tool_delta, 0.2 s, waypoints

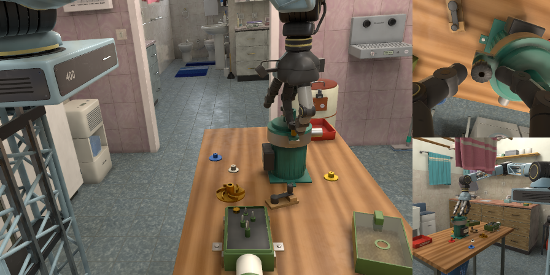R 203 296 756, 0 100 0, -15 0 99, 36, tips 0 -31 176, 30 125 157, 0 29 178, -30 125 157. Base. Camera 488, -3 39 92, 100 7 0

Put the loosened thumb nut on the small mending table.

R501501502500500527499t500500500i500501500m500500500r500500500
